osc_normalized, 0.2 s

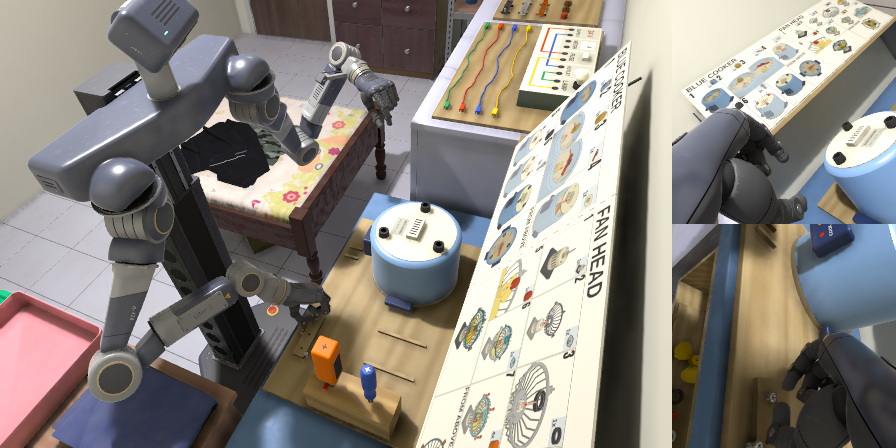R 353 -95 35, 31 -17 -94, 50 86 0, 4, tips 17 33 107, 18 61 108, 7 43 75, -10 40 66, -21 39 60. L 364 359 313, 50 -36 -79, -64 46 -62, 22, tips 15 -21 124, 15 -73 126, 7 -44 74, -10 -40 66, -21 -40 59. Base. Camera 758 -603 1003, -37 60 -71, 90 42 -10

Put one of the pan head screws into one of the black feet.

[0.008, 0.007, -0.038, -0.087, -0.141, 0.000, 0.92, 0.000, 0.000, 0.000, 0.000, 0.000, 0.000, 0.000, 0.000, 0.000, 0.000, 0.000, 0.000, 0.000, 0.000, 0.000, 0.000, 0.000, 0.000, 0.000, 0.000, 0.000, 0.53, 0.000, 0.000, 0.000, 0.000, 0.000, 0.000, 0.000, 0.000, 0.000, 0.000, 0.000, 0.000, 0.000, 0.000, 0.000, 0.000, 0.000, 0.000]
